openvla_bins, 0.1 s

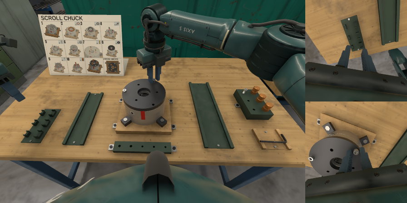R 6 -90 534, 0 69 73, 85 -38 36, 20. L -433 -21 435, 0 67 74, 86 38 -35, 29. Base. Head 2 47. Camera 1331, 0 -68 -73

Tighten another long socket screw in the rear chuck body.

128 128 128 128 144 143 1 128 128 128 128 128 128 67 128 128 128 128 128
